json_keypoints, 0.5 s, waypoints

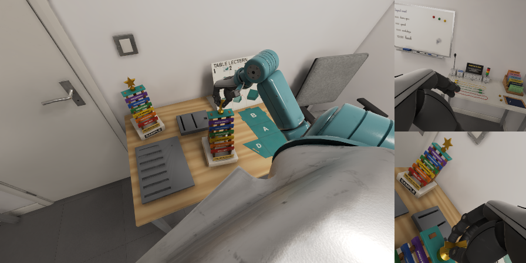R 373 -433 1082, 1 -1 -100, 100 -10 1, 5, tips 13 36 122, 26 51 121, 5 62 125. L 380 486 1344, 75 14 -64, 15 -99 -4, 96, tips 15 12 123, 21 -106 124, 4 -106 125. Base. Head -42 51. Camera 88 -49 1480, 47 -42 -77, -67 -75 0
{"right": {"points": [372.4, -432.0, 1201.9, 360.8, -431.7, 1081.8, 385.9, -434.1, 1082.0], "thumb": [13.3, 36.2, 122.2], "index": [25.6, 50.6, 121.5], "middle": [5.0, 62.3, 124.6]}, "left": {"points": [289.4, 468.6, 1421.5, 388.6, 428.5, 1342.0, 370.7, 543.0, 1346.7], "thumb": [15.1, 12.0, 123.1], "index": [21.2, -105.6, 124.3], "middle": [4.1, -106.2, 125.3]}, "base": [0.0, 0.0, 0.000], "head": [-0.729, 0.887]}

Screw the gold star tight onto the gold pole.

{"right": {"points": [376.1, -432.5, 1193.9, 367.4, -428.0, 1073.9, 385.0, -437.5, 1073.9], "thumb": [23.4, 71.2, 103.2], "index": [19.6, 35.7, 113.5], "middle": [4.9, 47.0, 118.0]}, "left": {"points": [291.6, 467.0, 1422.5, 390.5, 427.1, 1342.5, 372.6, 541.6, 1347.4]}, "base": [-0.1, -0.6, 0.000], "head": [-0.723, 0.887]}
